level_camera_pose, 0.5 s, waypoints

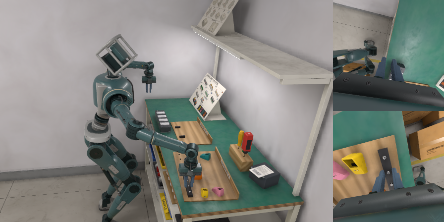R 162 958 1161, 0 100 0, -99 0 -11, 21. L -104 816 2120, 0 100 0, 98 0 18, 16. Base. Camera 997, 2 42 91, 100 -5 0
R541739540500600500401500489021 L474704780500600500598500518016 B500500500

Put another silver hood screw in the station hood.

R541739540500600500401500489005
